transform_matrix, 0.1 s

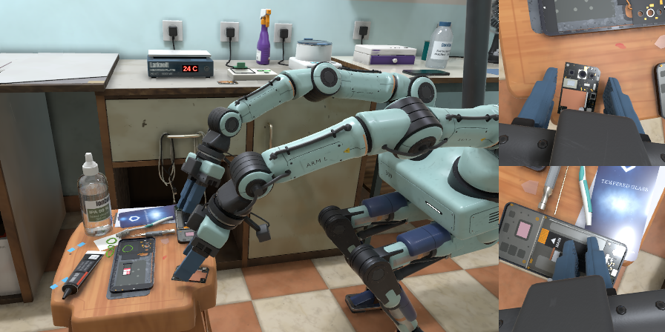R 634 1 521, 45 24 -86, 50 -87 2, 13. L 650 215 518, 48 -16 -86, -32 -95 0, 55. Camera 693 821 984, -23 -89 -40, -97 23 4
right matrix: 0.738 0.499 0.455 0.634 0.436 -0.866 0.244 0.001 0.516 0.018 -0.857 0.521; gripper: 0.013
left matrix: 0.813 -0.322 0.485 0.650 -0.277 -0.947 -0.164 0.215 0.512 -0.001 -0.859 0.518; gripper: 0.055

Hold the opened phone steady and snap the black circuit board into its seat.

right matrix: 0.737 0.499 0.456 0.634 0.436 -0.866 0.244 0.001 0.517 0.018 -0.856 0.511
left matrix: 0.814 -0.322 0.483 0.649 -0.276 -0.947 -0.164 0.215 0.510 0.000 -0.860 0.509
